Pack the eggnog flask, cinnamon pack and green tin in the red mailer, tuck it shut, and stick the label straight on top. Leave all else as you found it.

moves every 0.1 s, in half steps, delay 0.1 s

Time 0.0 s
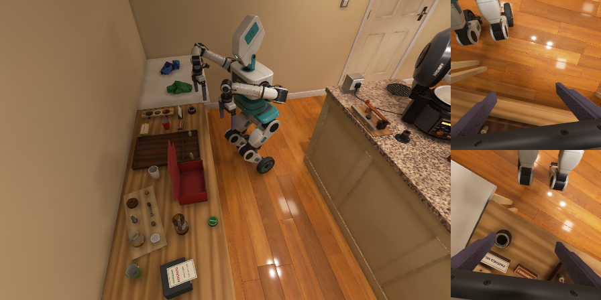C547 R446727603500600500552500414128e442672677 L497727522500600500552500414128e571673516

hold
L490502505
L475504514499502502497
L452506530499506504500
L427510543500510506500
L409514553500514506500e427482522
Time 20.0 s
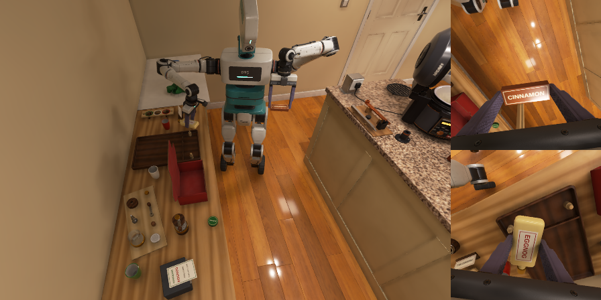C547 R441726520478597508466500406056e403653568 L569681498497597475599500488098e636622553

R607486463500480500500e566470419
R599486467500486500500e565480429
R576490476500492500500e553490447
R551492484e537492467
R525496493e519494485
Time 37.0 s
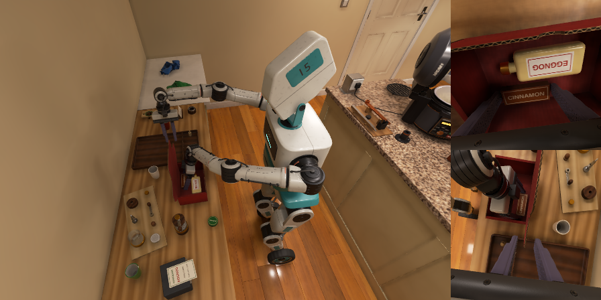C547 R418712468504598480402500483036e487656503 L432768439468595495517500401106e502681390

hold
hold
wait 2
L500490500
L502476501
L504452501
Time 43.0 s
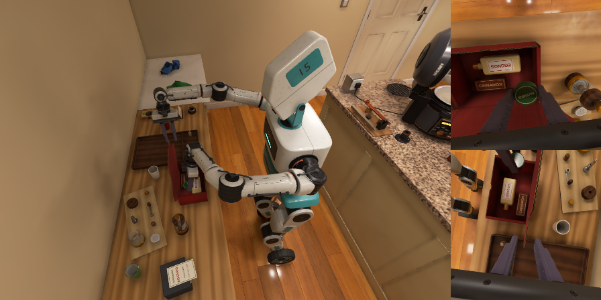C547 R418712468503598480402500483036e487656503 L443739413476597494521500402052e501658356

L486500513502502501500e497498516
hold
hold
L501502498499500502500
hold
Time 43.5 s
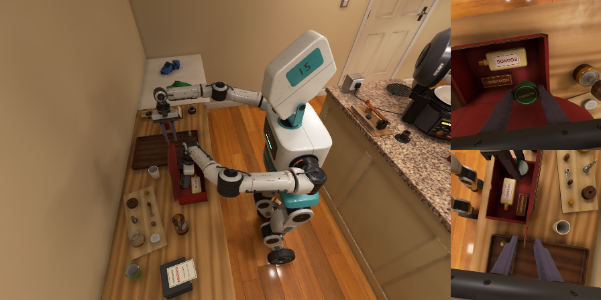C547 R418712468503598480402500483036e487656503 L440739416475597496517500402052e500659360

hold
L498512499
L496528501
L494550500
L490566499
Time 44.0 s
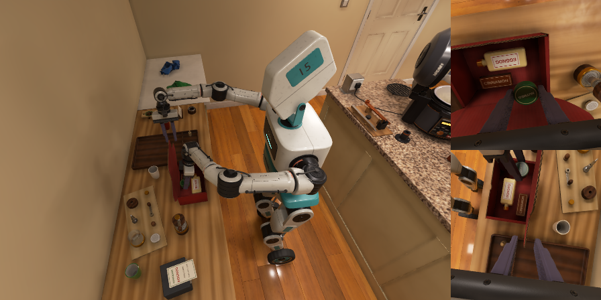C547 R418712468503598480402500483036e487656503 L439743416474597496517500402052e500660360

L487574500
L488572499
L492562498e498534514
L494550498e498526514
L498536501e499520512
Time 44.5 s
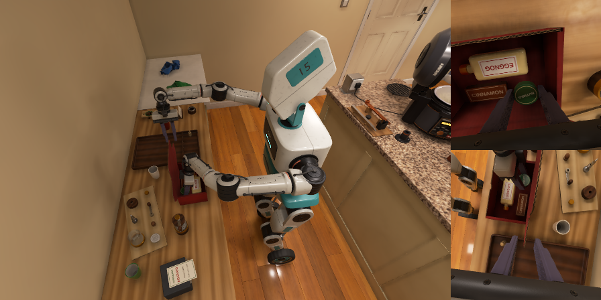C547 R418712468503598480402500483036e487656503 L436763416474597495517500402052e499673365

L500524500500500500510
L500516500500500500509
L500510500
L500504500
L500502500
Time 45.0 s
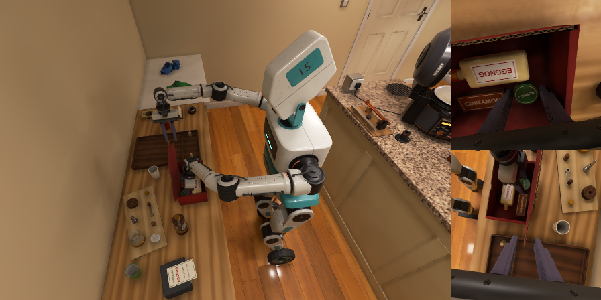C547 R418712468503598480402500483036e487656503 L436768416474597495517500402062e499676366

hold
hold
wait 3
L500490500
L502476501
L504452499
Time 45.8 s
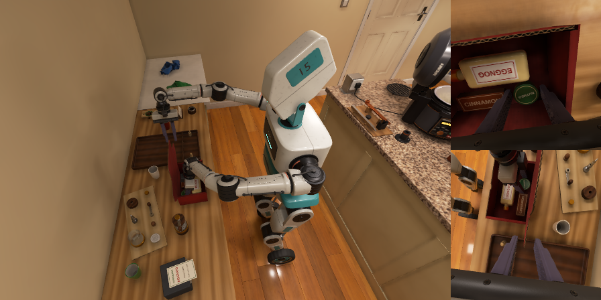C547 R418712468504598480402500483036e487656503 L436768416474597495517500401061e499676366

L506428500500502500500
L514408496501508498500e505442470
L522400490503516497494e508436459
L526404474504532495500e517444436
L533414460506548495487
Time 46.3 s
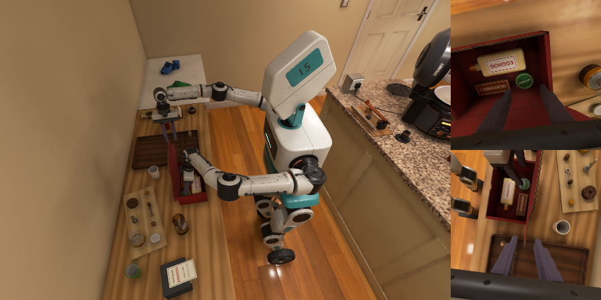C547 R418712469504598480402500483036e487656503 L439747415474597498511501401061e500663358

L536428450507560496500
L535442444509566498494
L534450441510568501500
L532454441512570503494e551506413
L524458440512568508500e552508424
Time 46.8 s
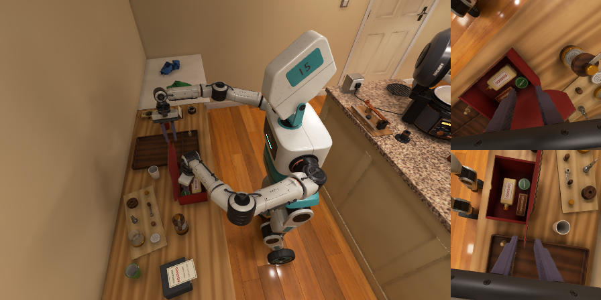C547 R418712468504598480402500483036e487656503 L449726400481596520450508414036e513657327

L514458439513568512500
L495464440514568515500
L471474443514564517500
L447488455513558519500
L431500467511550518500
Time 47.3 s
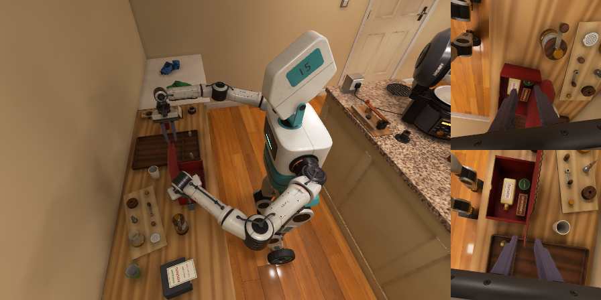C547 R418712468503598480402500482036e487656503 L449717385488590541411508456036e521663317

L434510483508534515500
L447516495505518510500
L469512499501508504500
L485508500
hold
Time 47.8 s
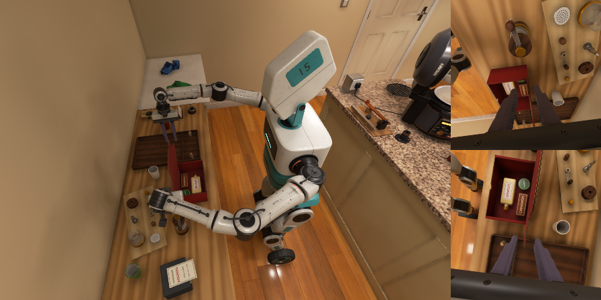C547 R418712468503598480402500483036e487656503 L434719380492585551401501483036e512668327

hold
hold
R501508498 L499506504e500498500
R501518496 L499516510
R500532494 L499530518
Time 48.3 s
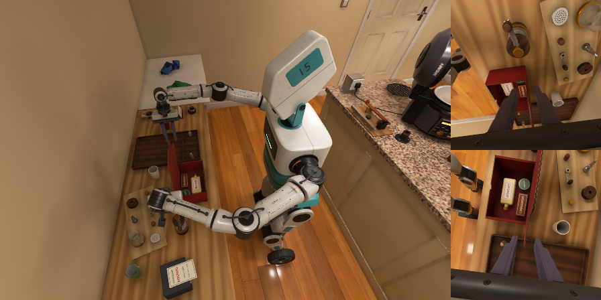C547 R418712468504598480402500482036e487656503 L434720380491586551402500483036e512668327

R500546492 L496542522
R501554490 L495546526
R501552490 L495544526
R500540492 L498534520e495512509
R502526494500500500464 L498522514500500500464e498504506
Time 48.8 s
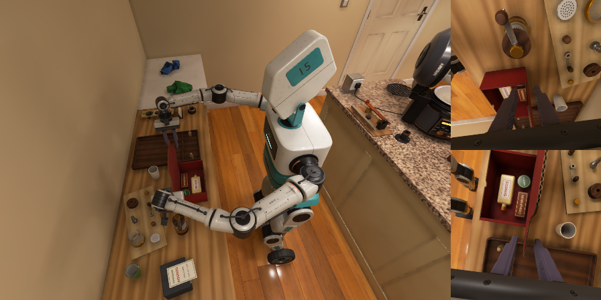C547 R418724466504598480402500482036e487661505 L433730386492586551401500483036e510673330

hold
hold
R500498500
R500500500
hold
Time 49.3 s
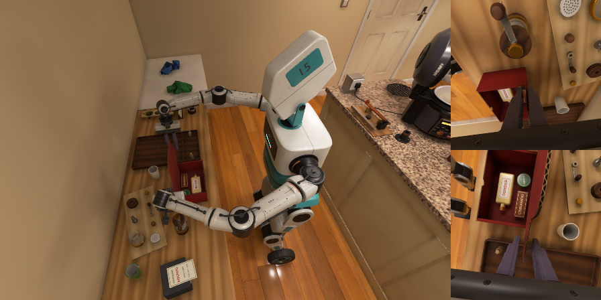C547 R419728465504598480402500482004e487663505 L432733388491586551402500483003e510674331

L500502500500498500500
R502500501500508500500 L504502501500492500500
R506500500500516500500 L508502502500484500500
R510500501500526500500 L513502504500474500500
R513500500500538500500 L517502507500464500500
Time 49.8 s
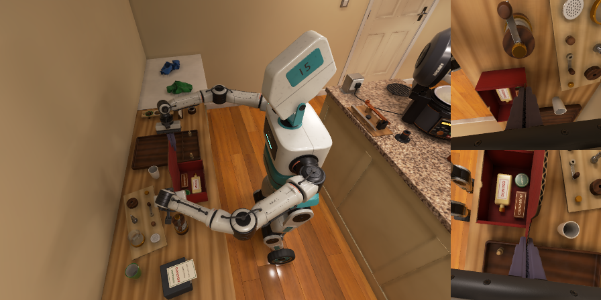C547 R420728465502598480400500491002e488662510 L434733388486586549404500474002e513673325

R517500499500544500500 L518502509500456500500
R518500497500546500500 L519502512501454498500e524478469
R518500495501548498500 L519502514501454498500e516472482
R516500494501548498500 L518502516501454498500
R515500492500546500500 L516502517501454498500
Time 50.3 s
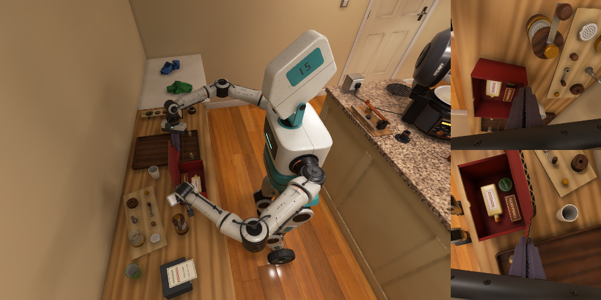C547 R424728465494598480404500529002e491660519 L438733391468586541420499440002e519669318

R515500490500546500500 L516502517501454498500
R514500489501548498500 L513500519501454498500
R514500487501548498500 L511500520501454498500
R512500487501548498500 L508502521501454498500
R512500487500546500500 L508502523501454498500e469484541
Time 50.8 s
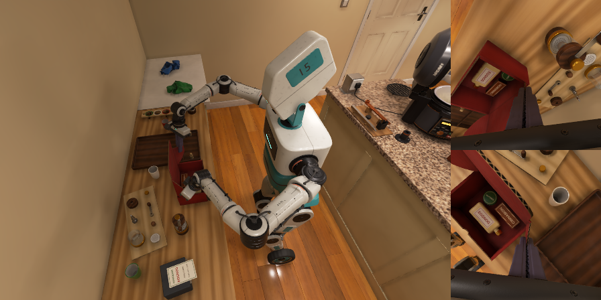C547 R428728462485598485427500568002e493657523 L442733395453585523455500411002e518664320

R510500486500546500500 L506502523501454498500
R511500484499546502500 L505504524500454500500
R515504484497548510500e504480499 L508508523500454508500
R519508485495546517500e510478509 L510512524499454516500
R522512488491542522500 L510516522500458523500
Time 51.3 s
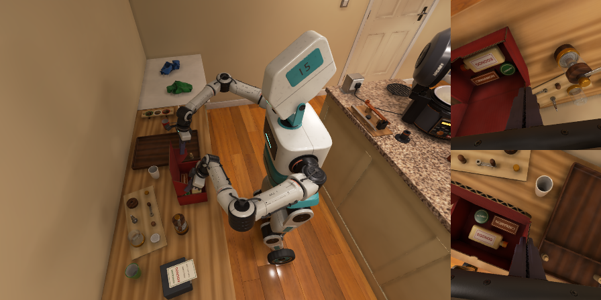C547 R431728459476597492464499593002e494653522 L444734402445583500498499400002e509662333

R523514492490536526500 L511520520500464527500
R522518496492524529500 L513522514500476529500
R521518500492514529500 L512522510497486530500
R520520502492508527500 L511522505495494530500e487526538
R518520503494504527500 L512522503494498527500
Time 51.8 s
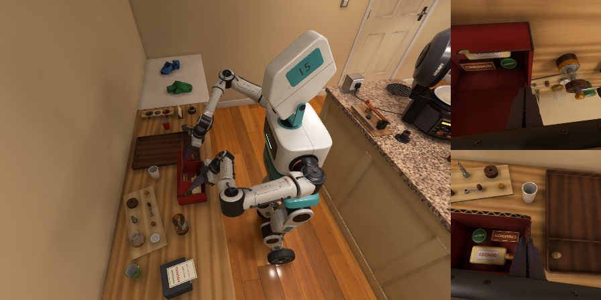C547 R437732457449586493491503600002e497652528 L448738406426565482526503404002e502669348

R516522503495500526500 L510522501494498527500
R514520502495500524500e500526508 L508520500495500526500
R510516501497500518500 L506516502496500520500
R506512500497500510500 L502510501497498512500
R504506501499500504500
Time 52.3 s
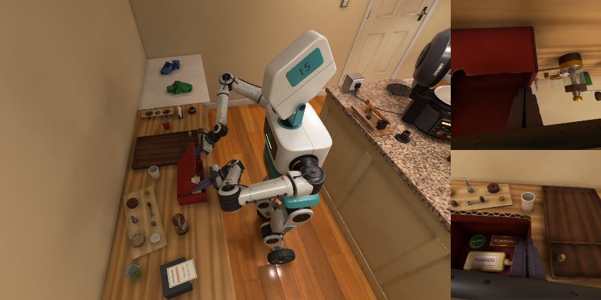C547 R441737457429569490491506599002e498660532 L450744407412543479526506404002e500678356

L500502500
L500500500498500499500
hold
R500502500501500498522
hold
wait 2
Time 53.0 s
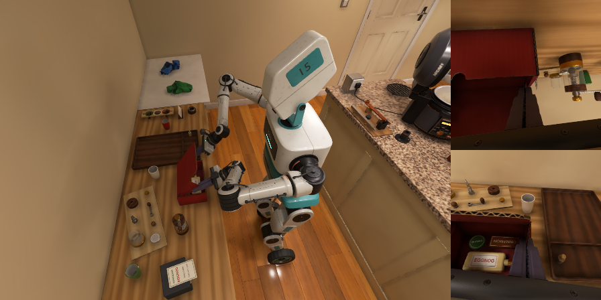C547 R442738457427568490491506599003e498661532 L450744407411541479526506404002e500679357

R500500500
hold
L500502500
R500498500
R504494501
R516484503
R526474505 L500502500500500500500
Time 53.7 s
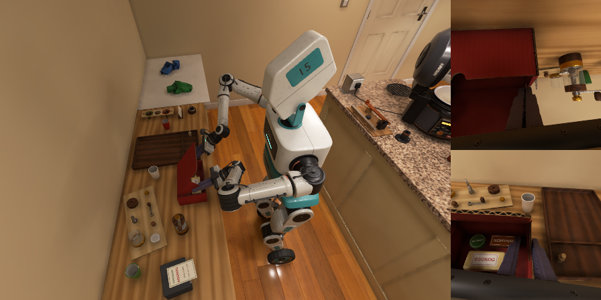C547 R442737457428568490491506599024e498661533 L450744407411541479526506404002e500679357

R535464508
R540456514502496499500e524470524
R527448529512488493500e538454534
R508444542523480486500
R484444545531470480500
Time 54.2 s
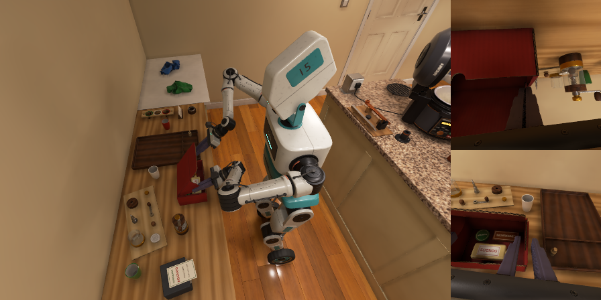C547 R451726461429570489487502599024e504653539 L450744407411541479525506404002e500679357

R463444539536460475500
R454440520540452472500
R452438498540446470506
R456438479538442471500
R462444466533440474518
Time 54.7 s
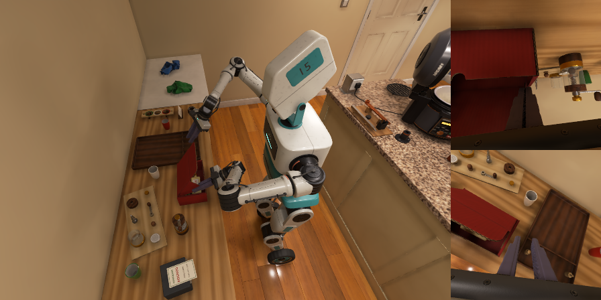C547 R442710469451587493448478582024e510640539 L450744407411541479526506404002e500679357

R469454451529436479500
R477464437525434486533
R492482422524432495500
R503496411523432500514
R510506403520438504500e478494425
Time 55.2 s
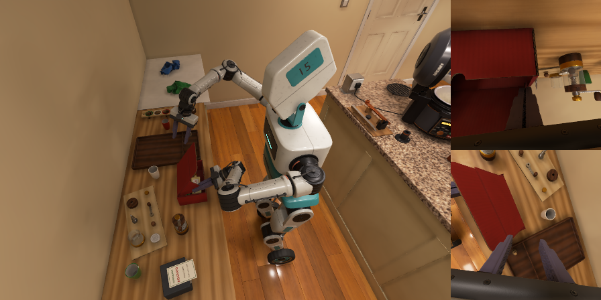C547 R435698453471596495408474529057e499635517 L450744407411541479526506404002e500679357

R514512402516446503500e483496424
R519514416510462503500
R520516433506480502500
R522518461502492501500
R526520483
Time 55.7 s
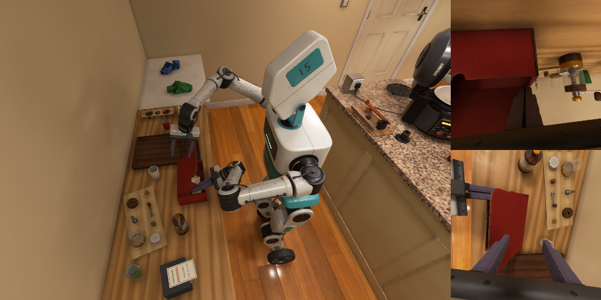C547 R439701429471596496405471485071e494635499 L450744407411541479526506404002e500679357

R528522498499500498500
R526522504
R524522505501500496500
R522524504502500494500
R520528504502500494500
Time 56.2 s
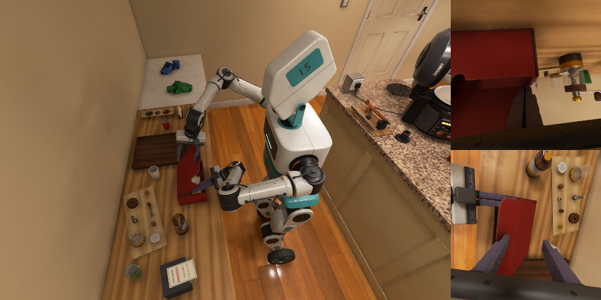C547 R446707428473596496405473484070e494636500 L450744407411540479525506403002e500679357

R519530506502500494500 L498498499
R515532505500500494500
R513534504500500494500
R510536503502500494500
R508536502502498494500
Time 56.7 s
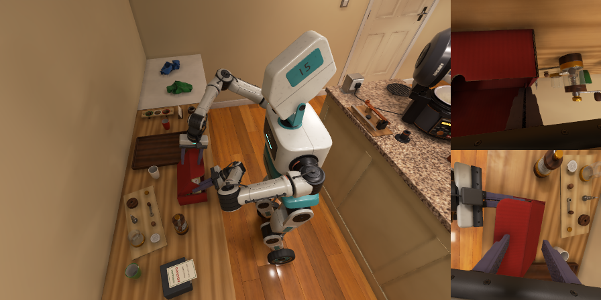C547 R450714428477597495404476484070e493638501 L451745407411540479525506403002e500679357

R504536501502498492500
R501538502503500490500
R496538501503500488500
R492540500502500486500
R490538499503500484500
